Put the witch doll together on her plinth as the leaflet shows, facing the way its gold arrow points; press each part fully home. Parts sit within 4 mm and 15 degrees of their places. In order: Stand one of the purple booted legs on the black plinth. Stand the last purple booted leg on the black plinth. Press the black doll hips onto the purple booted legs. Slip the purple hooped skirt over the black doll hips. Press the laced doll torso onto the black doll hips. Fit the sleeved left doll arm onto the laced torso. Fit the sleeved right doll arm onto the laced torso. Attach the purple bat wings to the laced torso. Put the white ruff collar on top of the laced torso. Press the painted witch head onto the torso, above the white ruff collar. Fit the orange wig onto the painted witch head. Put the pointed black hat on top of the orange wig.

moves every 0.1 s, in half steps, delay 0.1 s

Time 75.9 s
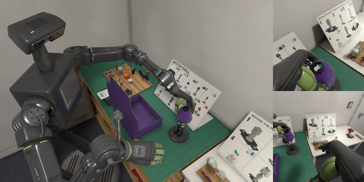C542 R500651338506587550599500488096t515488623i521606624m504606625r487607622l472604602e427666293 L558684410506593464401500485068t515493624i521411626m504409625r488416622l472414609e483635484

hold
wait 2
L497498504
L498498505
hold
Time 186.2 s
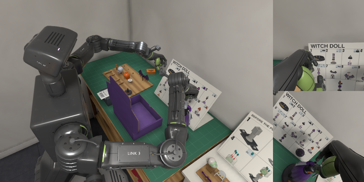C542 R555664412505600499577497563002t515534625i516559626m506543574r490540566l478539560e520640325 L538669490540586470442499419017t517476606i517430608m507456574r490460566l478461559e428629501

Rt500503500i500498500m500500501r500500501l501500500
Rm500500501
R499500498t500498501r500500501
R499502498i500501500
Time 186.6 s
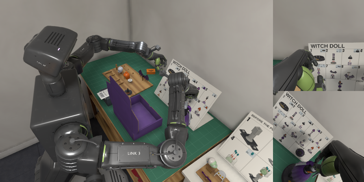C542 R555664412505600499577497563000t515538624i516556626m506543575r490540566l479539560e520640325 L538669490540586470442499419017t517476606i517430608m507456574r490460566l478461559e428629501

R498504497
R498504497
R498506497
R498506497
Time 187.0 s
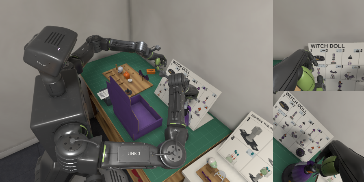C542 R555665412505600499577497563000t515537624i516556626m506543575r490540566l479539560e520640325 L538669490540586470442499419017t517476606i517430608m507456574r490460566l478461559e428629501

R501508497
R501508497
R498510497
R498512497
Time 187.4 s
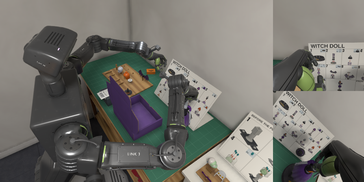C542 R555666412505600499577497563000t515538624i516556626m506543575r490540566l479539560e520641325 L537669490540586470442499419017t517476606i517430608m507456574r490460566l478461559e428629501

R499512498500500500500
hold
hold
hold
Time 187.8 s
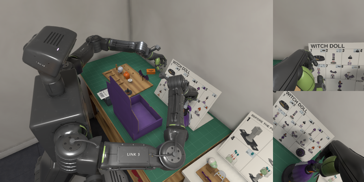C542 R555667412505600499577496563000t515538624i516557626m506543575r490540566l479539560e520642324 L537669490540586470442499419017t517476606i517430608m507456574r490460566l478461559e428629501

R500512496t500499500 L501498497
R500516496
Ri500499500
hold
Ri500497499
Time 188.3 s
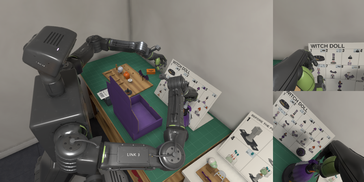C542 R555669412505600499577497563001t515535625i516558626m506543575r490540566l479539560e520643324 L538669490540586470442499419017t517476606i517430608m507456574r490460566l478461559e428629501

Rt500503500
Ri500497499
R498496497
R498492497t501504499i501496499
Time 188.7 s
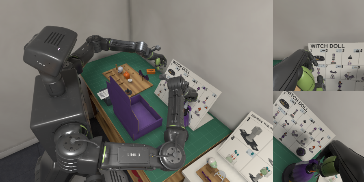C542 R555669412505600499577497563001t515535625i516558626m506543575r490540566l479539560e520643324 L538669490540586470442499419017t517476606i517430608m507456574r490460566l478461559e428629501

Rt501505499
hold
hold
Rt500505498i500495498
Rt500506498
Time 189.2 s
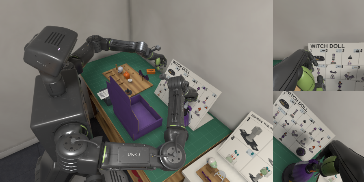C542 R555668412505600499577497563000t515536625i516558626m506543575r490540566l479539560e520643324 L538669490540586470442499419017t517476606i517430608m507456574r490460566l478461559e428629501

Ri500494498
hold
Rt501506498 Lt500501501i500499502
Ri501493498 Lt500506509i498492511
Rt501507498 Lt500518516i497479516
Lt500529515i499472513
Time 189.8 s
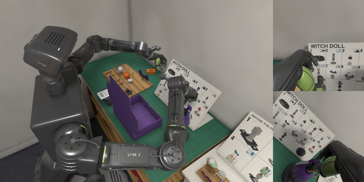C542 R555668412505600499577497563000t515536625i516558626m506543575r490540566l479539560e520643324 L538669490540586470442499419021t517477609i516428612m507456574r490460566l478461559e428629501

Ri501492498 Lt501528507i501478505
Lt498518501i501486499
Rt501508498
Lt498503499
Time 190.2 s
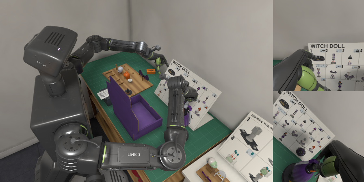C542 R555668412505600499577497563000t515536625i516558626m506543575r490540566l479539560e520643324 L538669490540586470442499419068t517509624i515397625m507456574r490460566l478461559e428629501

hold
Rt501499498i500502497
R498500497t501497498i500503497
Rt501496498i500504498
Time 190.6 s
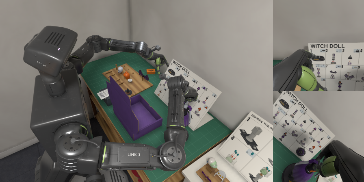C542 R555668412505600499577497563000t515535624i516558625m506543575r490540566l479539560e520643324 L538669490540586470442499419072t515512623i515394624m507456574r490460566l478461559e428629501

R499500498t500496499i499504499
R499488498t499496501i499505502 L491504509503502501500t500483502i500511502
R498466497t499497502 L482516529504506503500i500512502
R496444493t500494502i500506502 L470528549502508503500t500485501i500513501
